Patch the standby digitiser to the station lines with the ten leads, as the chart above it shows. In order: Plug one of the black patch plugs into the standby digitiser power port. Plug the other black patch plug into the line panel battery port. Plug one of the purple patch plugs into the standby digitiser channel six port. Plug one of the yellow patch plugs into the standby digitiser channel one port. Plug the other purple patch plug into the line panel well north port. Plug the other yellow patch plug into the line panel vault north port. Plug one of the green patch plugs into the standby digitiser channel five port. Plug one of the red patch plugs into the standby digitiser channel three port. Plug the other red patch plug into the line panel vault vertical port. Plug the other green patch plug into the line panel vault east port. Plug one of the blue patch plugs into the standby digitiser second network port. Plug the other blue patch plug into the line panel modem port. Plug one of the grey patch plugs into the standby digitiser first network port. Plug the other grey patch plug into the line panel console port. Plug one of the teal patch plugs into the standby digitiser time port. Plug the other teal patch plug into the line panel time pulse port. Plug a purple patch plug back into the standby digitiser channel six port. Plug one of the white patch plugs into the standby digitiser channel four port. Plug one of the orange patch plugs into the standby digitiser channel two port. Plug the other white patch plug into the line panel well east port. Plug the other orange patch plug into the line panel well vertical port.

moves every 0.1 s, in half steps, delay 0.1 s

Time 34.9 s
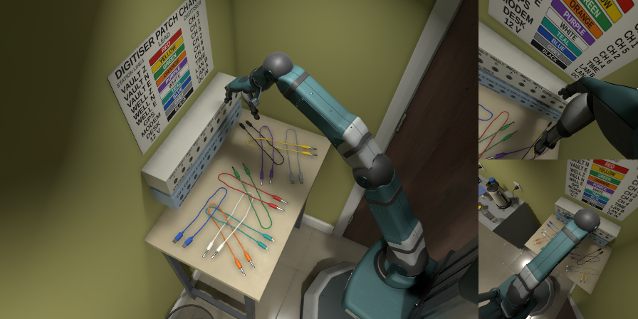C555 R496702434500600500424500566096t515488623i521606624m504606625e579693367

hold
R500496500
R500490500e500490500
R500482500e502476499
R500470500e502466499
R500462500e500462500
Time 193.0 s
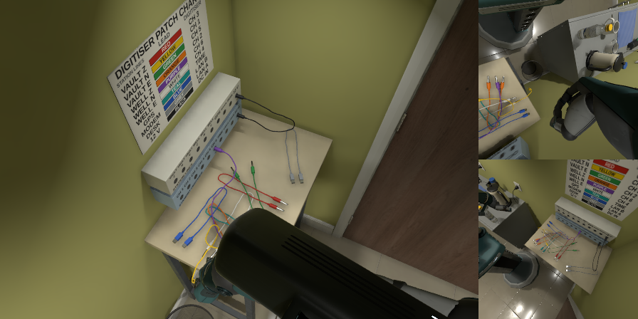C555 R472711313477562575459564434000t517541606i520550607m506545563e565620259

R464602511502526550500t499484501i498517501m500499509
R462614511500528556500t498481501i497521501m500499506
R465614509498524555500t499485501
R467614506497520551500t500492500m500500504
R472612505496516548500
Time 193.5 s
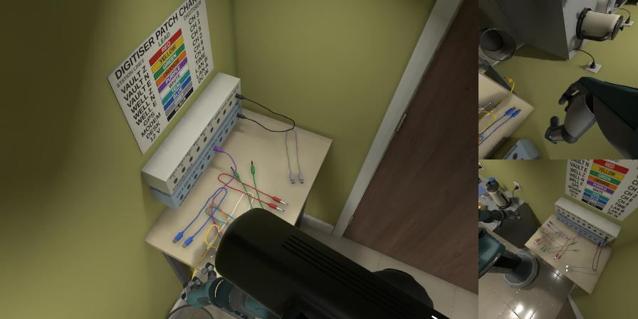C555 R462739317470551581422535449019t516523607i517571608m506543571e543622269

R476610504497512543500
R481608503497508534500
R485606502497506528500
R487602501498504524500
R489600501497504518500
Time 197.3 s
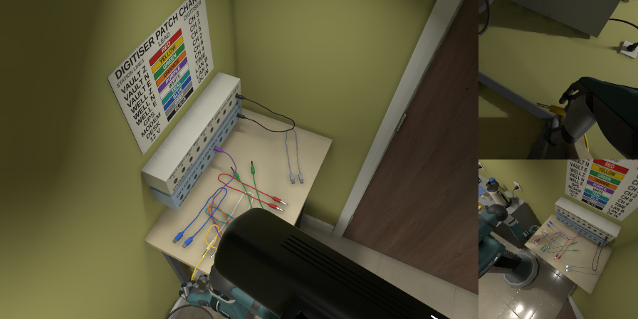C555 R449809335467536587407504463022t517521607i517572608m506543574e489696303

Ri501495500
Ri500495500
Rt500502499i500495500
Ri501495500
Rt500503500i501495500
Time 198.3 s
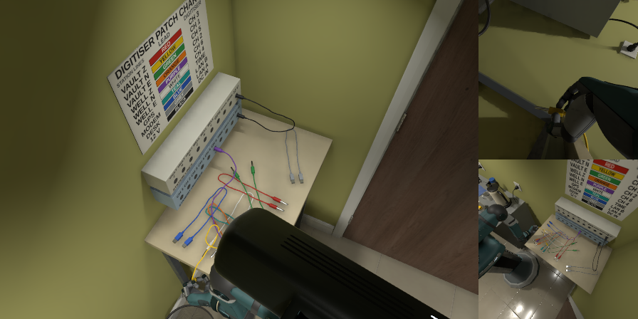C555 R449809335467536587407504463004t517531606i518557608m506543574e489696303

Rt500501499i500498499
Rt501504497i501495496m500500498
Rt501507495i502493494m500500497
Ri502492495m500500497
Rt499504498i501494497m500500497
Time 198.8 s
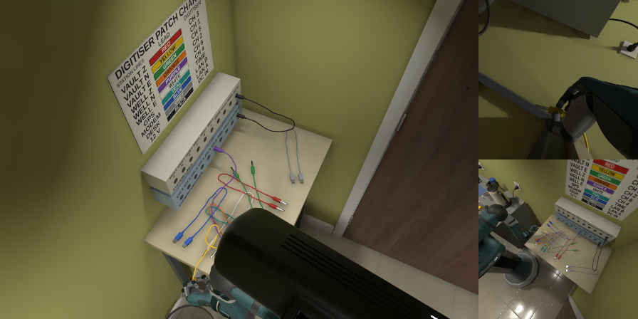C555 R449809335467536587407504463002t519533606i519557608m506543572e489696303

Rt499501499i500496498m500500497
Rm500500497
Rm500500497
Rm500500497
hold
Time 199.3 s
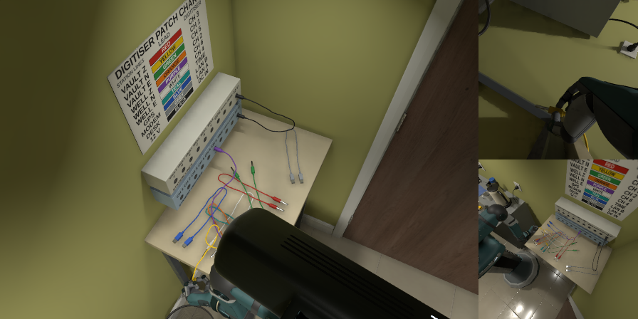C555 R449809335467536587407504463002t518533606i518557608m506543567e489696303

Rm500500497
hold
hold
Rm500501499
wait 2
Rt500501499i501498499
Rt501500500i500499500m500499500
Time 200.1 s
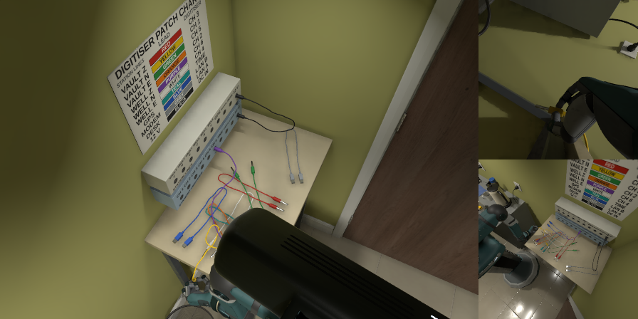C555 R449809335467536587407504463003t518533606i518557608m506544564e489696303

Rt500497501i500502500
Rt500495501i499505500
Rt499494500i499509499m500500503
Rt499497499i499507499m500500506
Rt499500499m500500506
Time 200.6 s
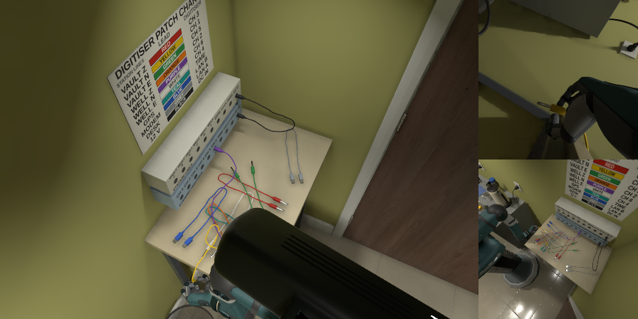C555 R449809335467536587407504463011t518528607i518563608m506543565e489696303

Ri500501500m500500506
Rm500500505
hold
R499500502i500499500
R498500506
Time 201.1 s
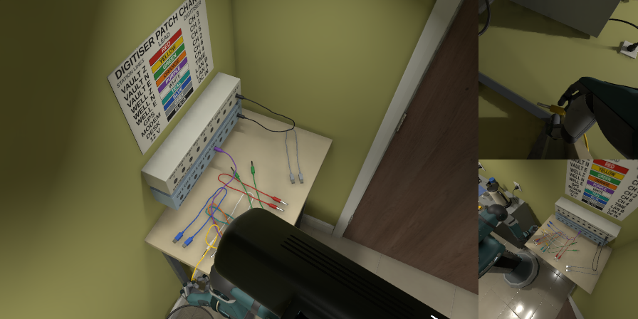C555 R449809335467536587407504463011t517528606i518566608m506543573e489696303

R498498506
hold
Rm500500501
hold
hold
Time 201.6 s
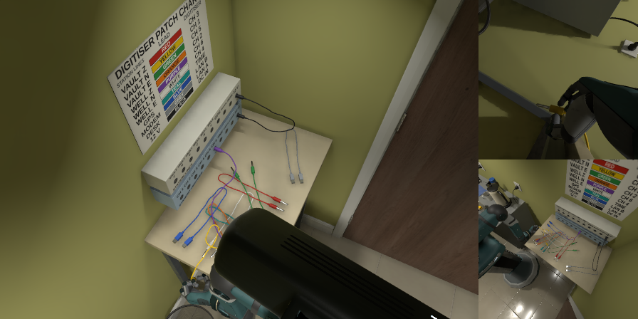C555 R448809336468536587407505464010t517528606i518565608m506543574e489696304

hold
hold
Rt500505500i500495500
hold
hold
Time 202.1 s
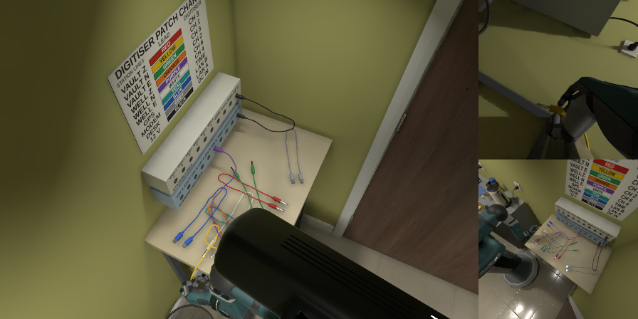C555 R448809336468536587407505464007t517530606i518563608m506543574e489696304

Ri500495500
Rt500501500i500495500
Rt500502500
Rt500499499i500499499
Rt501503497i501497497m500501498
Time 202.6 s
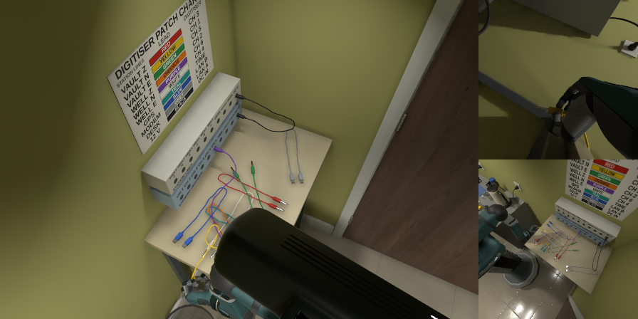C555 R448809336468536587407505464002t517533607i518558609m507543574e489696304

Rt501506496i501494496m500500497
Rt501508496i501493496m500500497
Rt500506498i501494498m500500497
Rt500503499i501496499m500500497
Rm500500497
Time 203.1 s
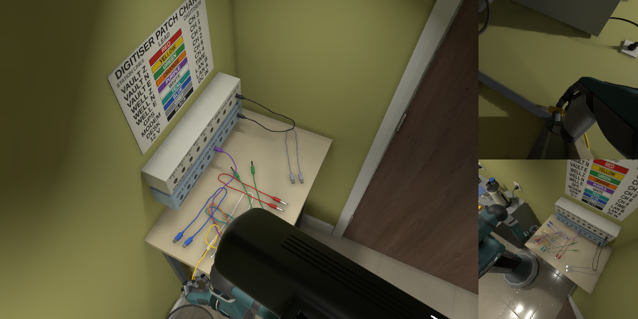C555 R448809336468536587407505464002t518534606i518558608m507543570e489696304

Rt500502499i500498499m500500499
Rt500500499i500500499m500500501
Rt500498500i499502499m500500502
Rt500496502i499504500
Rt500494499i499509500m500500502
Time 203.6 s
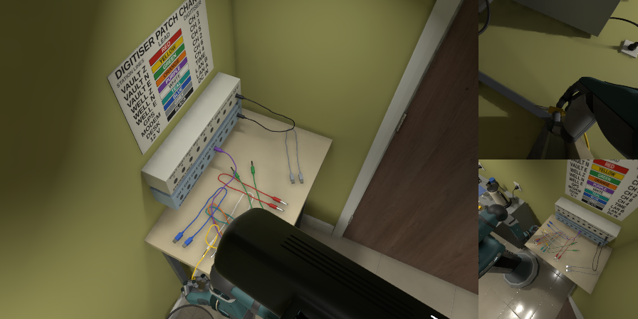C555 R448809336468536587407505464003t518533606i518559608m507543570e489696304

Rt500495501i499507500m500500502
Rt499497500m500500502
Rm500500503
hold
hold
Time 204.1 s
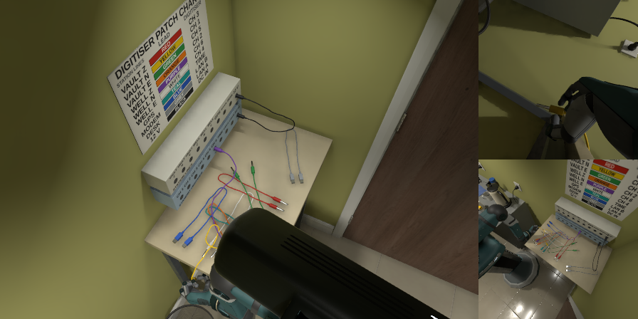C555 R448809336468536587407505464013t517527607i517567608m507543573e489696304

R500500500503500503500
R501500498513498505500
R503502497523496508500
R503500497526494511500
R501500496526496511500
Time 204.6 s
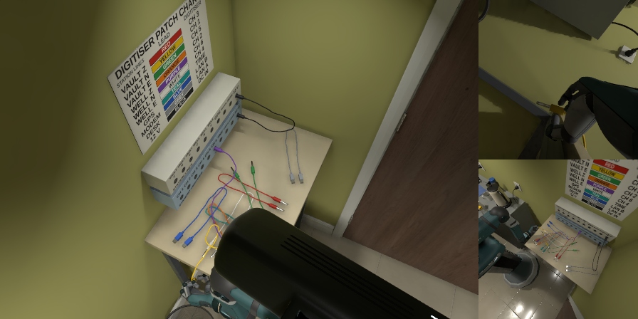C555 R448809336464524590408504462013t517527607i517567608m507543574e488701304

R501500498527496509500
R503502497523498508500
hold
hold
hold
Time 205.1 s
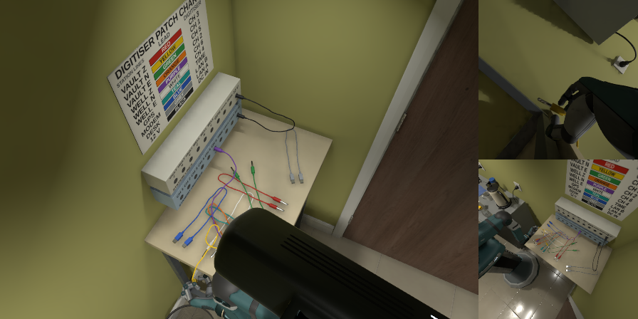C555 R449808335461506592408505461013t517527607i517567608m507543574e488711303

hold
hold
Rt501504499i501496500
Rt501506499i501495500
hold
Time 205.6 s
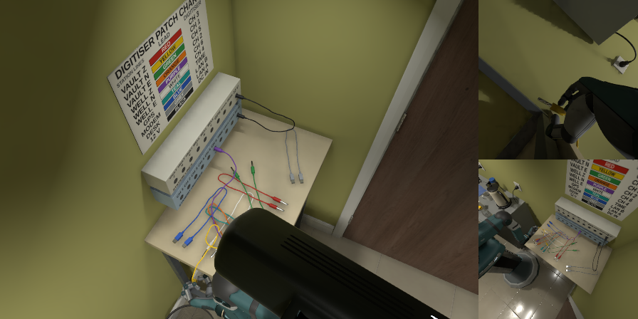C555 R449808335461506592408505461010t517529607i518565608m507543574e488711303

Rt500503500i500495500
Ri500495500
Rt500501500i501495500
Rt500498500i500499500
Rt500502498i500497498m500500499
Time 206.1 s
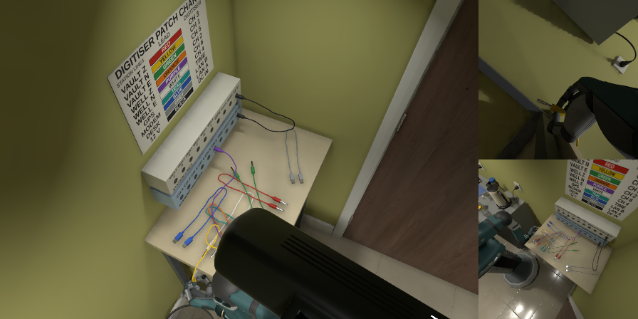C555 R449808335461506592408505461003t518532607i518559608m507543574e488711303

Rt501506497i501495496m500500497
Rt501508496i501493496
Rt501506497i501494497m500500497
Rt500507497i501492497m500500497
Rm500500497
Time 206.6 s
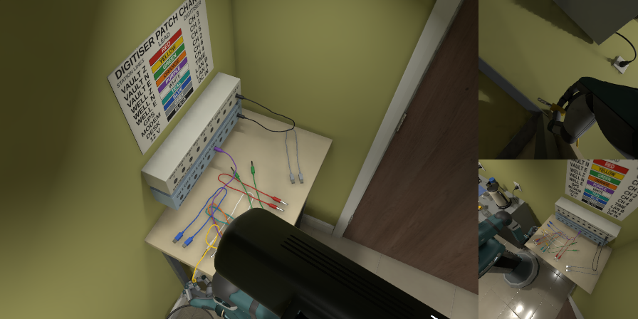C555 R449808335461506592408505461001t518534605i518558607m507543571e488711303

Rt501508497i502491496m500500497
Rt502513493i503487492m500500497
Rt502515492i503485491m500500497
Rt501516492i503484491m500500497
Rm500500497
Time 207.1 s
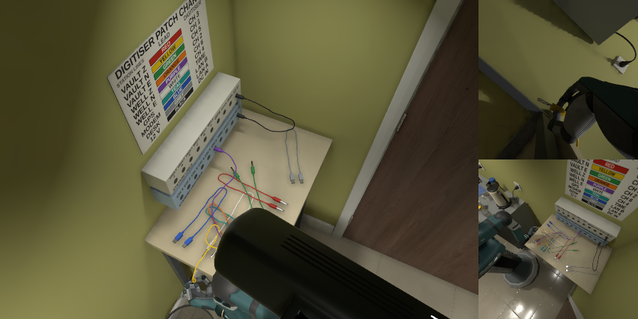C555 R449808335461506592408505461001t518535605i519557607m507543566e488711303

Rt502516492m500501498
Ri503484490m500501498
R500498500
R497490495500498500500
R497478489501498498500
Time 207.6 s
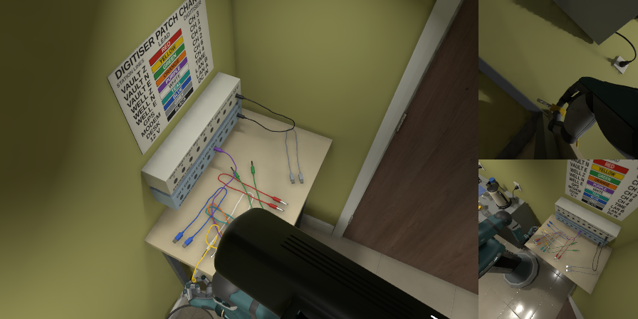C555 R448808335461506592408505460001t518535606i518557608m507544563e488711303

R495460478499496498500
R493442471495494497500
R493428471486496496500
R494422474479498494500
R499416481466502495500
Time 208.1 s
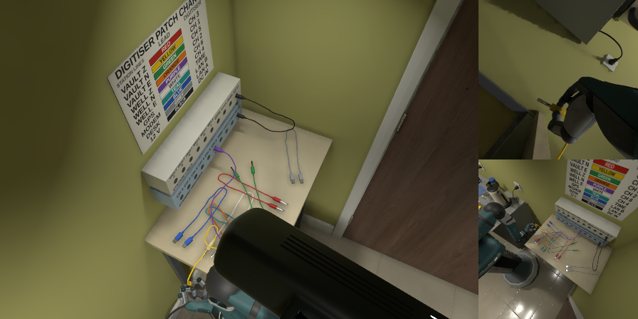C555 R447791328457517589410504456001t518535606i518557608m507544563e487689298

R503410488452508494500
R509408496440516493500
R512404503432524493500
R517408513427534495500
R524416521422546498500
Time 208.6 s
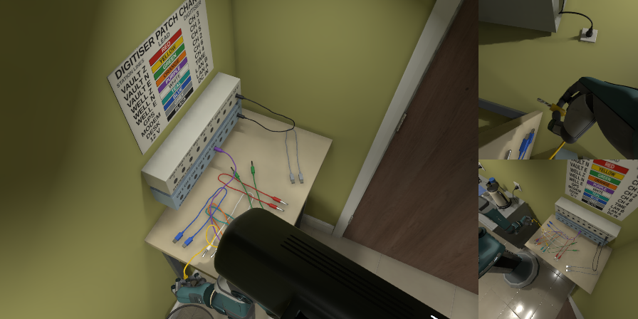C555 R450768327474566571404488476001t518535606i518557608m507544563e506647291

R528428528421554500500
R531438533425562503500
R535448540428570506500
R538458545433574510500
R541466550437580513500
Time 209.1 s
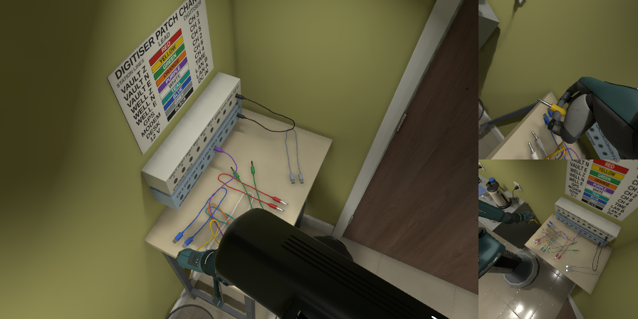C555 R459754333497598518411489544001t518535606i518557608m507544563e528631286

R544474553441584514500
R544482555445584513500
R540488560447586513500
R536494567451590514500
R530504574455592513500
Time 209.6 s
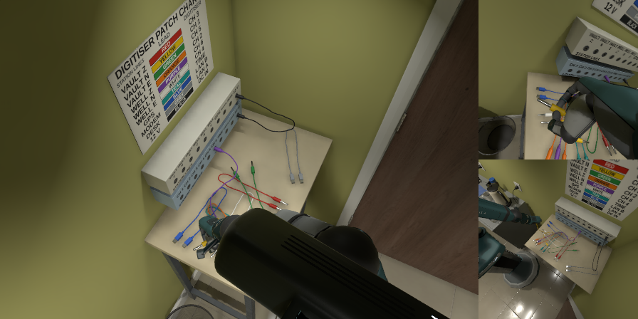C555 R468749344481595476465516592001t518535606i518557608m507544563e533630289

R520518582460588512500
R506530590464586511500
R488538594471574509500
R473542590478558507500
R458536576484538504500
